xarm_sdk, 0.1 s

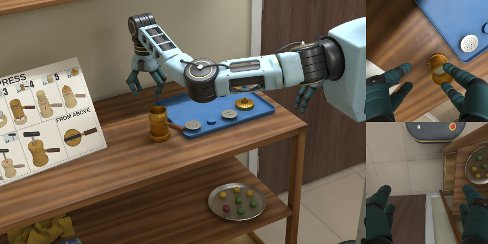R 406 -63 -25, 0 0 -100, 0 100 0, 112, tips 19 -66 131, 19 66 131, -19 66 131, -19 -66 131. L 471 548 153, 0 1 -100, -64 -77 -1, 49, tips 19 33 131, 19 -32 131, -19 -33 131, -19 33 131. Base. Camera -991 1034 948, 79 -33 -51, -41 -91 -5
right.set_servo_cartesian([406.2, -63.0, -25.4, -179.8, -0.2, 180.0])
right.set_gripper_position(850)
right.move_thumb(18.6, -65.8, 131.2)
right.move_index(18.6, 65.7, 131.2)
right.move_middle(-18.6, 65.7, 131.2)
right.move_ring(-18.6, -65.7, 131.2)
left.set_servo_cartesian([471.3, 547.8, 153.2, -179.7, 0.1, -39.5])
left.set_gripper_position(374)
left.move_thumb(19.0, 32.9, 131.2)
left.move_index(18.6, -32.4, 131.2)
left.move_middle(-18.6, -33.1, 131.1)
left.move_ring(-18.6, 33.4, 131.4)
base.move(0.0, 0.0, 0.0)

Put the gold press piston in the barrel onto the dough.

right.set_servo_cartesian([406.2, -63.2, -25.4, -179.9, -0.1, 180.0])
left.set_servo_cartesian([460.3, 527.5, 203.1, -179.8, 0.1, -40.5])
left.set_gripper_position(378)
left.move_thumb(18.9, 33.1, 131.2)
left.move_index(18.6, -32.8, 131.3)
left.move_middle(-18.6, -33.2, 131.4)
left.move_ring(-18.6, 33.1, 131.6)
base.move(0.0, 0.1, 0.0)
